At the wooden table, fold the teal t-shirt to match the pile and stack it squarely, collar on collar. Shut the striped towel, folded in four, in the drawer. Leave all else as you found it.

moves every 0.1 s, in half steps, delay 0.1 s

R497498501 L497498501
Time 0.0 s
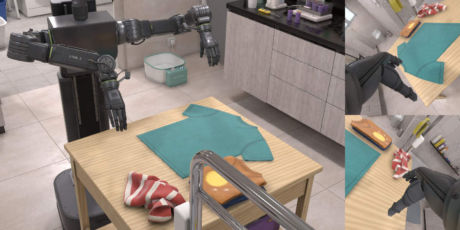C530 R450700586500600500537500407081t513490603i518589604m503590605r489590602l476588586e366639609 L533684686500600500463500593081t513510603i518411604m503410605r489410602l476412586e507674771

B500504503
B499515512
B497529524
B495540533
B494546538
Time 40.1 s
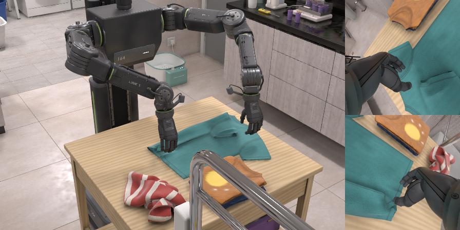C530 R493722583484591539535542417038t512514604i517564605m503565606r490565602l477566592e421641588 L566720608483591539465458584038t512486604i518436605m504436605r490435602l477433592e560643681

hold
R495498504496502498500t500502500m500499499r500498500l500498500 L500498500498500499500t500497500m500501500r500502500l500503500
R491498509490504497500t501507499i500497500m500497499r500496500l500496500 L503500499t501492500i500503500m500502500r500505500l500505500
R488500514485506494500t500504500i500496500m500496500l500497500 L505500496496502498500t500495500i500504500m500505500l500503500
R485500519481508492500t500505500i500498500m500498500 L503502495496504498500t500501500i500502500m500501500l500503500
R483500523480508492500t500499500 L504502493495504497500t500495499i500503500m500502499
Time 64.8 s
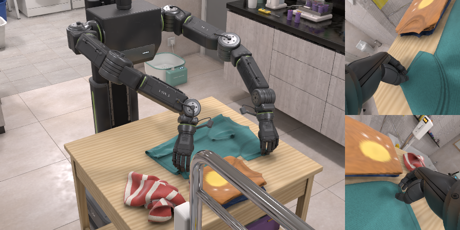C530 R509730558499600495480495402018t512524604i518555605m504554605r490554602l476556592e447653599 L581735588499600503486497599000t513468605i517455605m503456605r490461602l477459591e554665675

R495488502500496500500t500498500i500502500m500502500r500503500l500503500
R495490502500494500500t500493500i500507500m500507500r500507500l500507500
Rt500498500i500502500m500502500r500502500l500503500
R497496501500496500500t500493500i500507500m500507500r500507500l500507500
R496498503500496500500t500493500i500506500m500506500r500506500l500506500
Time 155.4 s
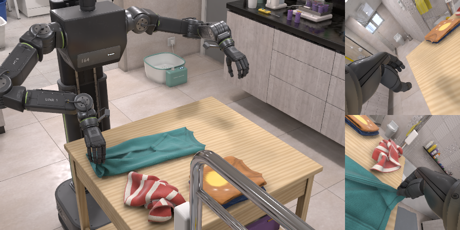C530 R436722558508598482542480411000t511533606i515544606m502540606r489538602l477540592e347671588 L561688655514597478447526581040t512487604i518434605m503434605r490434602l477432592e521673752

R480530534486500493500
R481530531488500493500e487516511
R484528526488500493500
R486526522489500494500
R491520518
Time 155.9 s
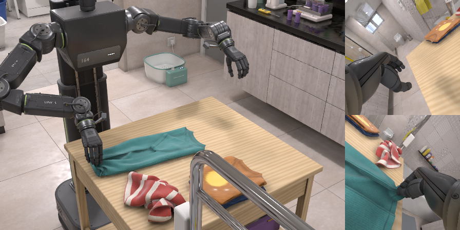C530 R432728564513595473540470414000t512533606i515544606m502540606r489538602l477540592e343675590 L561688655514597478447526581040t512487604i518434605m503434605r490434602l477432592e521673752

R493514512495500497500
hold
hold
hold
hold
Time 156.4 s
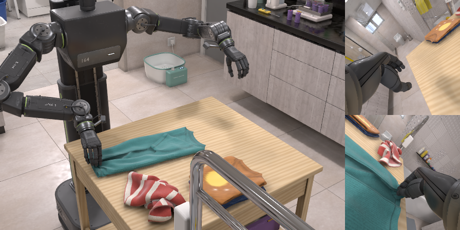C530 R431731566515594469540466415000t512533606i515544606m502540606r489538602l477540592e342677592 L561688655514597478447526581040t512487604i518434605m503434605r490434602l477432592e521673752

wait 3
R496498500
hold
hold
R498500499
hold
hold
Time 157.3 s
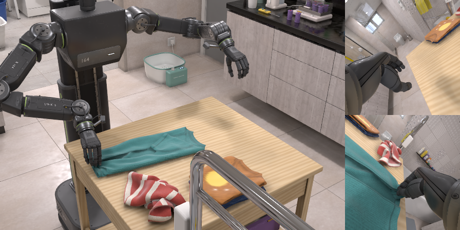C530 R431731566515594469539466415000t512533606i515544606m502540606r489538602l477540592e342677592 L561688655514597478447526581040t512487604i518434605m503434605r490434602l477432592e521673752

hold
Rt503521492i501488495m502495497r500501500l500501500
Rt502510496i502495498m502501498r500506501l499504500
Rt501498498i502507500m501508499r499513502l499511501
Rt500493499i501509500m501511500r500509500l500512501
Rt500492499i500507499m501510500r501508499l501509500
Rt500494500i500503499m500505500r501504499l501504499
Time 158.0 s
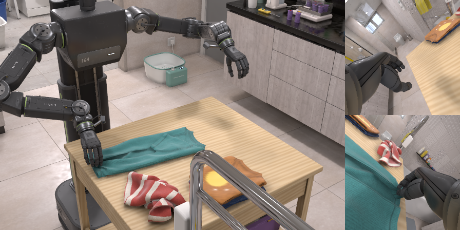C530 R431731565515594469539466415003t513532604i518549606m503547605r489548603l476550593e342677592 L561688655514597478447526581040t512487604i518434605m503434605r490434602l477432592e521673752

hold
hold
R496498503t500498500i500502500m500502500r500503500l500503500
R496496503
Rt500496500i500504500m500504500r500504500l500505500
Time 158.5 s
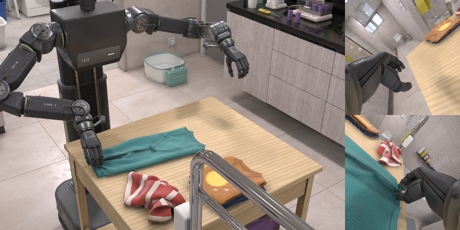C530 R431731566515594469539466415015t513526604i518553605m503553605r490553602l477555592e342677592 L561688655514597478447526581040t512487604i518434605m503434605r490434602l477432592e521673752

R496494503r500503500
R498494504t500495500i500505500m500505500r500505500l500505500
R497494505
R497492505502500501500t500495500i500505500m500505500r500505500l500505500
R496486503504500502500t500496500
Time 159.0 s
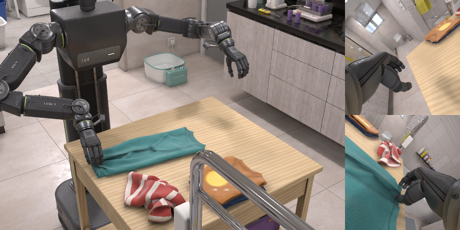C530 R431730566515594469539466415026t512520604i518559605m503559605r490560602l477561592e341677592 L561688655514597478447526581040t512487604i518434605m503434605r490434602l477432592e521673752

R496480503507500504500t500495500i500505500m500505500r500505500l500504500
R498476504509500505500t500495500i500504500m500504500r500504500l500504500
R498472504511500506500t500495500i500505500m500504500r500504500l500504500
R500468504511500506500t500495500i500504500m500504500r500504500l500505500
R500468504512500507500t500495501i500504501m500504500r500504500
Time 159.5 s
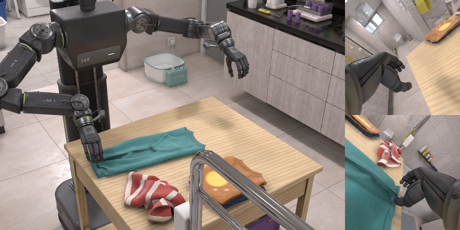C530 R430726567512596474540471413040t512513604i518566605m503566605r490566602l476568592e341675591 L561688655514597478447526581040t512487604i518434605m503434605r490434602l477432592e521673752

R501470507515500506500t500495501i500505501m500505500r500505500l501503500
R503476508517500507500t500496500i500504500r500504500l501504500
R505482512517500507500t500495500i500505500m500505500r500505500l500505500
R510490516516498508500m500504500r500504500l500504499
R516496522516498508500t500494500i500505500m500506500r500506500l500504499
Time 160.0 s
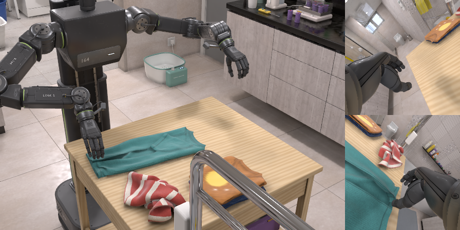C530 R431721568508598483541481411052t512507605i518572606m503571605r490572602l477575592e342671589 L561688655514597478447526581040t512487604i518434605m503434605r490434602l477432592e521673752

R524500528516498508500i500504500l500504499e534496486
R529502531515498506500t500494500i500505500m500506500r500505500l500506498e540494485
R529504531515498506500t500495500i500505500m500505500r500505500l500505498e540490485
R525506526512498507500t500495500i500505500m500505500r500505500l500505498e537488486
R518512518511498506500t501495500i500505500m500505500r500506500l500504498e532484487
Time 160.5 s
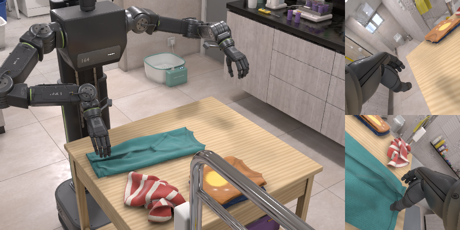C530 R436721574503600494543494410070t512498605i518580606m503581605r490581602l477581589e348670587 L561688655514597478447526581040t512487604i518434605m503434605r490434602l477432592e521673752

R511524513509500505500t501495500i499505500m500505500r500505500l500504498e528486490
R509532509t500496499i499504499m500505500r500505500l500504498e520492492
R503536506504500502500e515500497
R501534503
R499532502t500499500
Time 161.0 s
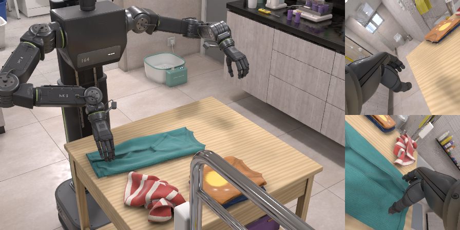C530 R438727577500600499544499410081t512492604i517585606m503587606r489588602l477587586e354668585 L561688655514597478447526581040t512487604i518434605m503434605r490434602l477432592e521672752

R499528502
R499526502
R497522501
R497518501
R496512500
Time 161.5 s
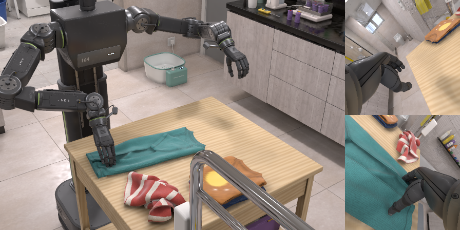C530 R439732577500600500544500410081t512491604i517585606m503588606r489588602l477587586e355671586 L561688655514597478447526581040t512487604i518434605m503434605r490434602l477432592e521672752

R493506496
R486504493501498498500
R481502490
R475500487500496500500
R472498485500496500500
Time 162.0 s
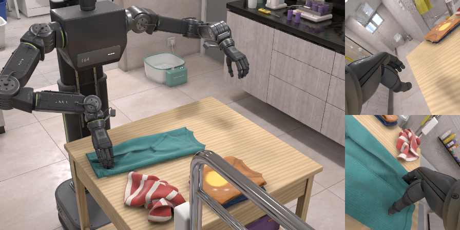C530 R437734575500600500545500410081t513491604i517585606m503588605r490588602l477587586e353671586 L561688655514597478447526581040t512487604i518434605m503434605r490434602l477432592e521672752

R469498481500496500500
R467498481500496500500
R467500481500496500500m501500500
R467500481500494500500
R467500481
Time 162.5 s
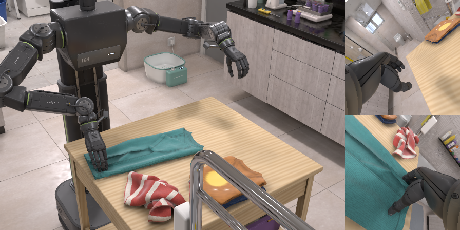C530 R431734572500600500547500412081t513491604i517585606m504588605r490588602l477587586e347669587 L561688655514597478447526581040t512487604i518434605m503434605r490434602l477432592e521672752

R470500484500496500500m499500500
R473500486
R479500489500496500500
R484500492
R489498494
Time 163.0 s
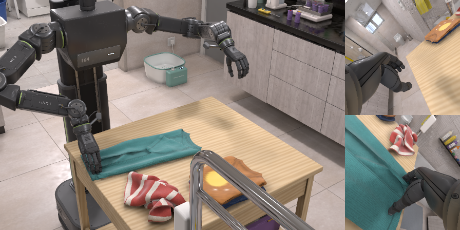C530 R426734569500600500550500413081t513491604i517585606m503588605r490588602l477587586e342668589 L561688655514597478447526581040t512487604i518434605m503434605r490434602l477432592e521672752

hold
Rm500500499
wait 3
Rm500500501
R499490502500502500500
R500474504500504500500
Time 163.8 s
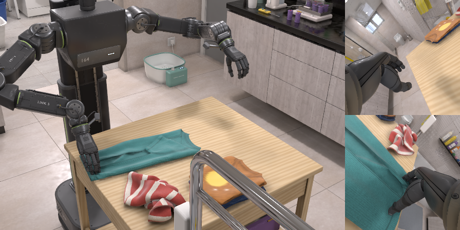C530 R425734568500600500550500414081t513491604i517585606m503588605r490588602l477587586e340667589 L561688655514597478447526581040t512487604i518434605m503434605r490434602l477432592e521672752

R511466510500508500500e514488491
R526470520500510500500e530494486
R538484527500510500500e547504484
R544500528500508500500
R537516524
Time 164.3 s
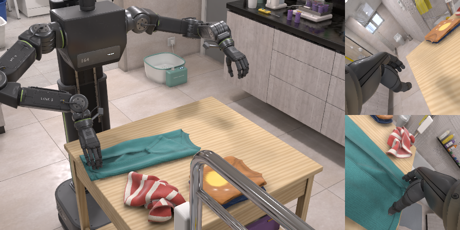C530 R429729570500600500546500411081t513491604i517585606m503588606r490588602l477587586e344666587 L561688655514597478447526581040t512487604i518434605m503434605r490434602l477432592e521673752

R523534517
R509536509
R501526503
R492512498
R489504494500498500500
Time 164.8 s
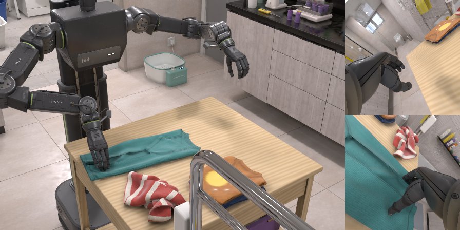C530 R434734573500600500544500410081t513491604i517585606m503588606r490588602l477587586e350670587 L561688655514597478447526581040t512487604i518434605m503434605r490434602l477432592e521673752

R484502492i501503499
R482502491500496500500
R479502489i501504499
R479502489
R478502486500496500500i500504499m499500500
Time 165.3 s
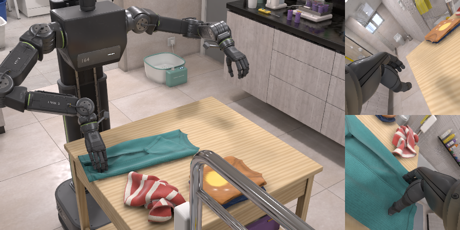C530 R431734572500600500546500411081t513491604i518586605m504588605r490588602l477587586e347670587 L561688655514597478447526581040t512487604i518434605m503434605r490434602l477432592e521673752

R480502487i500501499
R480502487i500499500
R479502489500498500500
R482502491t499501500
R486502493502498501500i500503499
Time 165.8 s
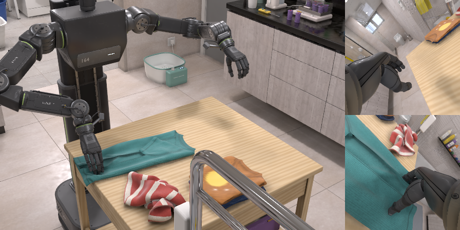C530 R428735569500600499547499412081t513491604i518585605m504588605r490588602l477587586e343669588 L561688655514597478447526581040t512487604i518434605m503434605r490434602l477432592e521673752

R488502493502498501500m499499500
Ri500504499
hold
hold
hold
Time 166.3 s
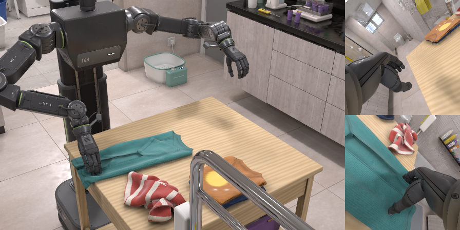C530 R426735568500600500549500413081t513491604i518588605m503588605r490588602l477587586e342668588 L561688655514597478447526581040t512487604i518434605m503434605r490434602l477432592e521673752

Ri500499500
hold
hold
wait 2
R497492501t499503500i500498501m499497500r500498500l500498501
R495482502498498499500t499505502i500495501m500496500
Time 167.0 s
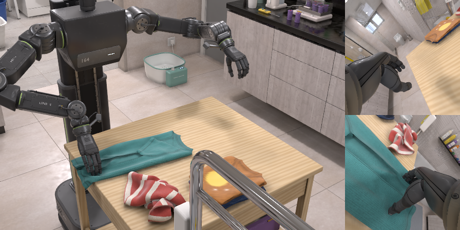C530 R426735568500600500549500413081t513491604i518588604m503588605r490588602l477587586e342668589 L561688655514597478447526581040t512487604i518434605m503434605r490434602l477432592e521673752

R493470501497498496500t500507502m500498501r500493500l500494503
R493462501496496495500t501513502i500492501m501498500r500493500e486478502
R491456500495494497500t501519501i500491501m500496500
R489454499495492497500t500513501i500493501m500497500
R485452494493488496500t500492498i500501499l500501500
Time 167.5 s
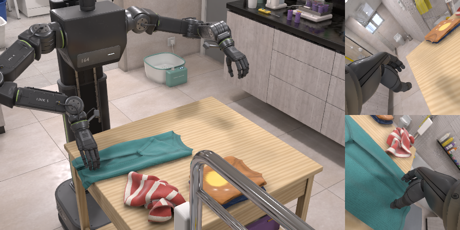C530 R425729568501600498550497414063t513506606i518578606m503583605r490580602l477581589e339665589 L561688655514597478447526581040t512487604i518434605m503434605r490434602l477432592e521672752

R481454492494486495500t500493498i500500499m500495500r500496500l500498501
R478454491492482494500t500494498l500497501
R474454489492480494500t500502500i500496500m500493500r500496500l500496502
R470458489490480493500t500505500i500495500m500495500r500496500l500497501
R468464488490478493500m500495500r500496500l500493501
